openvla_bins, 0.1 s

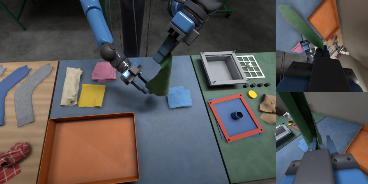R 42 -18 551, 73 66 14, -59 73 -35, 32. L 66 -106 385, -54 65 53, -47 29 -83, 6. Base. Camera 704, 6 -39 -92

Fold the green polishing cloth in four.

128 128 128 128 128 128 86 128 128 128 128 128 128 12 128 128 128
